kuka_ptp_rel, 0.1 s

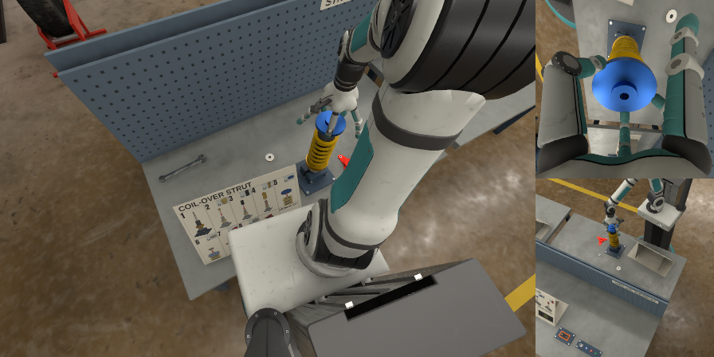R joints 28 6 127 0 47 8, 411 -188 373, 0 0 -100, 81 -59 0, 89, tips 0 -53 147, 95 -31 143, 31 43 147, -30 42 147, -90 -29 144. Torso joints 757. Base. Head -19 64. Camera 0 166 982, 42 -14 -90, -32 -95 0

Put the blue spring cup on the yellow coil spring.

PTP_REL {A1 -0.04, A2 1.37, A3 0.36, A4 0.00, A5 -1.74, A6 0.04}
GRIP(74.3)
